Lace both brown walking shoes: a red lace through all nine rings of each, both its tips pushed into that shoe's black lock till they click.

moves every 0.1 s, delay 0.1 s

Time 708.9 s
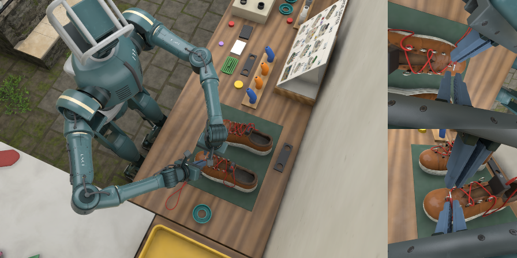C566 R507827359555564553583467454005e412765305 L511818364482598494409486539008e505759441

R508507487507498507500 L508505488480498505500
R503506491 L504505494483501497500
R499504495 L500504499485503488500
R498503497 L499503501486505481500
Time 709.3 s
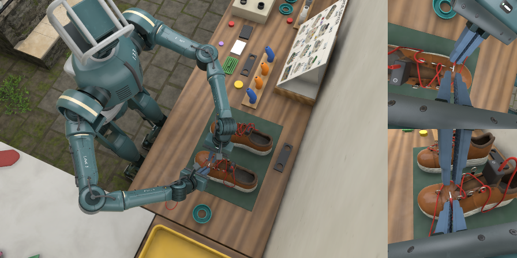C566 R510830354549564560586477454005e414769306 L514820360481593468409495541008e511762453

R499502498 L499503502488506478500
R499502498 L499504502490506477500
R499503498 L499503502492506476500
R498503498 L498503502493506476500
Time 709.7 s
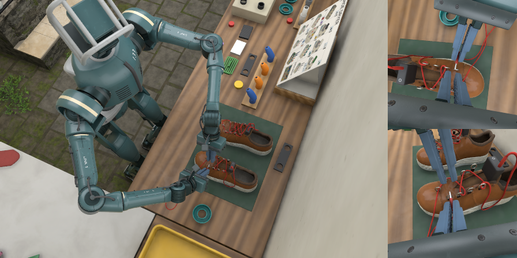C566 R509831353549564559586477454005e413769306 L514821361508588453417532546008e514757460

R498504498 L498504502494505479500
R499505498 L498506502496504483500
R499507498 L498509502498502489500
R499511498 L498512502
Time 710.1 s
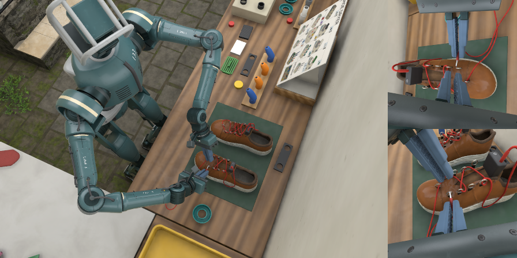C566 R509833352549564559586477454005e413770306 L512824362529578445434558548008e514756461

R499511498 L499510501
L500505500
hold
hold
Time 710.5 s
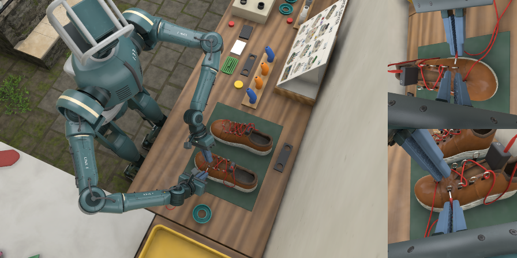C566 R508836351549564559586477454005e413772306 L512827362530578445434558548008e514758460

hold
R501500502501500500500 L502502500503498506500
R502500504 L503503499507496512500
R503500505 L502503498508496514500
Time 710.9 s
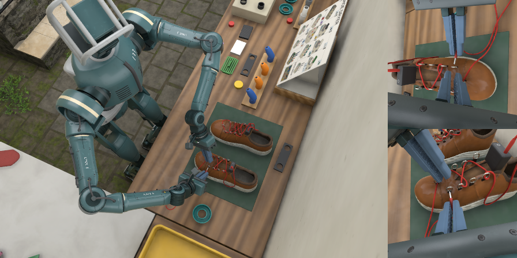C566 R509836352549563560586477454005e413772307 L513828362524583450428550549008e514758459

R503500505 L501504498507496514500
R503499505 L500505498506496512500
R503498506 L500505497506497511500
R503497507 L501505498505497509500
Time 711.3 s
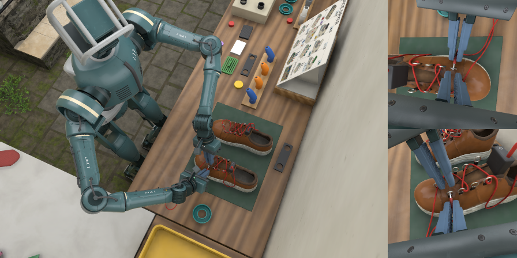C566 R510835355549563560586478454005e415772307 L513829361510591460418531548008e513760455

R503497507 L501506498503497508500
R502498505 L501504499502498505500
hold
hold
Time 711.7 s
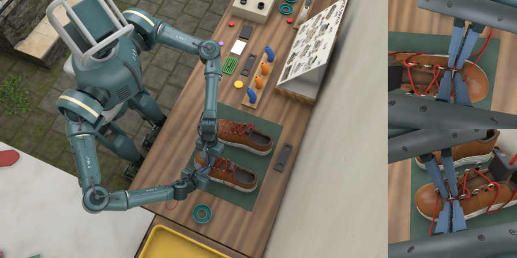C566 R511835357549563560586477454005e416772307 L513831360504593463415523547008e512762454

hold
L500500500500500500492
hold
hold
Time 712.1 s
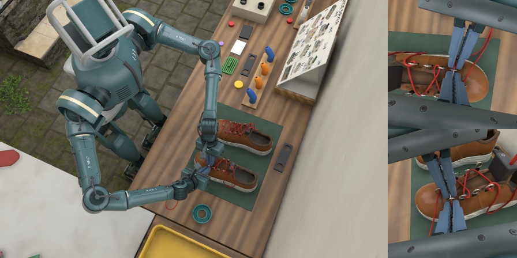C566 R511835357549563560586477454005e416772307 L513831360504593463415523547002e512762454

hold
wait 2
R500500500501500500510
R500500500501500500504
R500500500500500500500 L501499503500500499500
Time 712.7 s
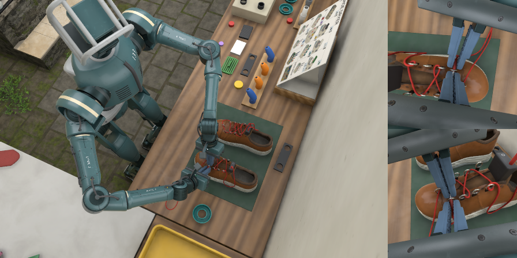C566 R511835357549563561586478453007e416772307 L513831360504593463415523547002e512762454

L504497507502500498500
L505495511504499498500
L505493512505498498500
L505492512504499498500
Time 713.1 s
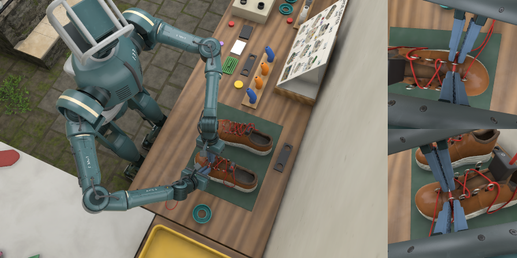C566 R511835357549563560586478454007e416772307 L515829364507594467415523547002e513759455

R500500499 L504492511e502488505
R498496497 L504491511500500500500e504490512
R495490495 L503491511497501502500
R495485499500500500505 L503492508495501503500
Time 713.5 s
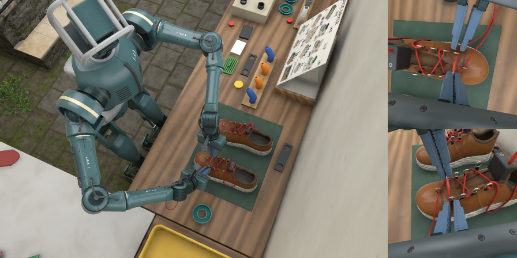C566 R510832355549563560586478454009e415771307 L517825370507594466415523547002e514756460

R498484506 L502496506496501503500
R504483515 L501496502497501502500
R510486525 L500498501
R511490525
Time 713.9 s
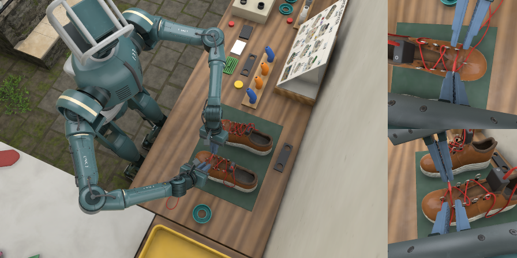C566 R511826361549563560586478454012e417767307 L517824371504593463415523547002e516756465

L500500500
R501500502
hold
hold
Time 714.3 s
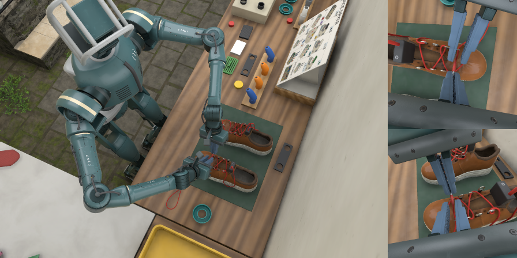C566 R513825365549563560586478454012e419766307 L517824371504593463415523547002e516756465

R502502502502500499500
R504505504503500498500
R505507505
R505505505501500499500
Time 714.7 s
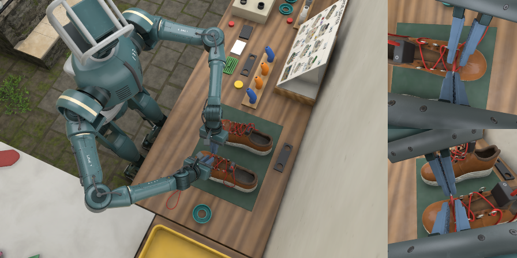C566 R514827366550560562585478453012e420769308 L517824370504593463415523547002e516756464

R502503503
hold
hold
R500500500
R500500500500500500488
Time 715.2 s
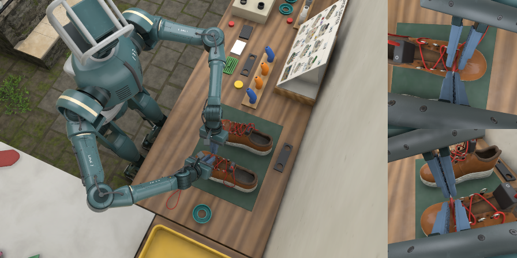C566 R515827367550560562585477453012e420770308 L517824371504593463415523547002e516756464

hold
hold
hold
hold
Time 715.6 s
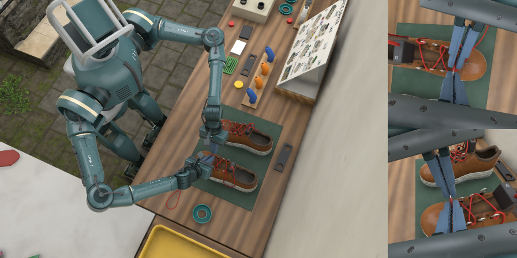C566 R515827367550560562585477453004e420770308 L517824371504593463415523547002e516756464

hold
L500500500500500500510
L500500500500500500507
hold
hold
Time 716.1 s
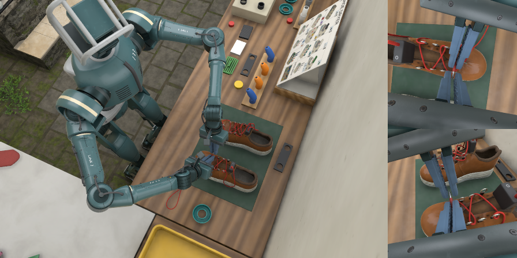C566 R515827367550560562585477453004e420770308 L517824371504593463415523547008e516756464

L500496503
L501489508
R501500500499500500500 L502488509498500499500
R501500499497500501500 L503494505495500498500
R501499498492500502500 L503500501491500497500
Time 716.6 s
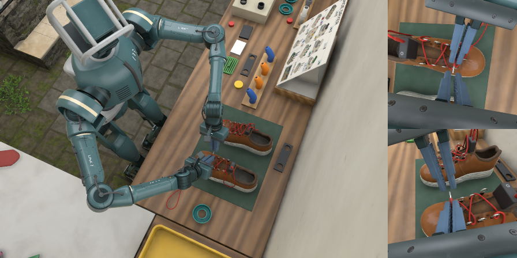C566 R515828367550561562585477453004e421769308 L518820373505592461415525547008e517754469

R502498497488501502500e514470503 L504502500486500495500
R503498497485501503500 L504503500482500494500
R502497496483501504500 L503503500480500493500
R502497495483501504500 L503503499479500492500
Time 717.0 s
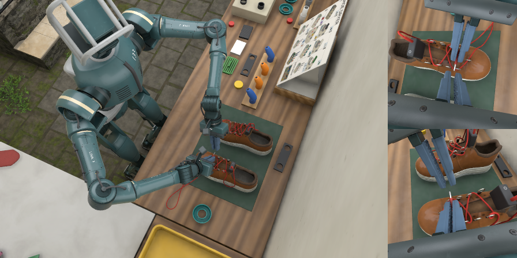C566 R516827366548573549586472457004e427755311 L520821373512580442418541539008e518759479

R503498494483501504500 L502503499479501492500
R503498494483500505500e518473515 L503503499480501492500
R503497495484500505500e515482513 L504504499480500492500
R503498494486500504500e513489511 L504505499482500493500e486553522
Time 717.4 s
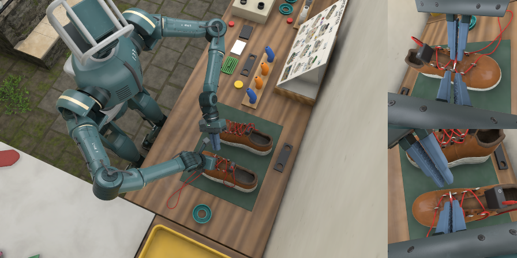C566 R517825363543587526588467465004e435743316 L521822373520554418425562522008e516775491

R504499494490500503500e510492509 L505505499487500495500e485545516
R504502495494500502500e507497506 L505507500493499497500e487532509
R503509496 L504511500497499498500e490523504
R502511498 L503511500e493515502
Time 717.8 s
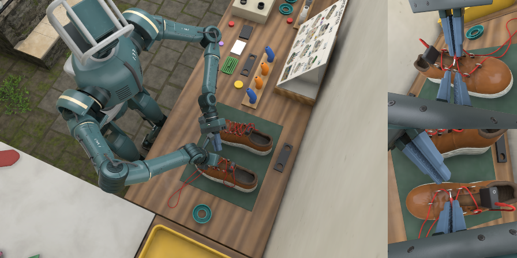C566 R518826361540590517589467469004e438742319 L523825373523543413428568514008e511790495

R501506499 Le497507501
hold
hold
L500500500
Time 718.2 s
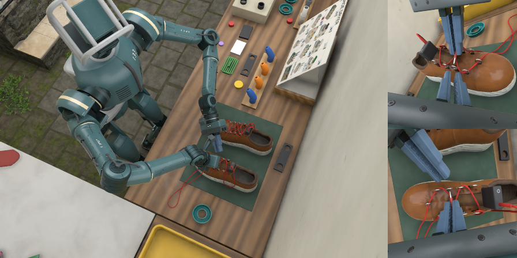C566 R519828360540590517589467469004e438743319 L523827373524542412428568513008e510792496

R500501500 L500501499502501504500e503493498
R501503502 L501502498506503510500e510478492
R502504503500500499500 L501502497507504514500
R502504503 L500502496506505515500
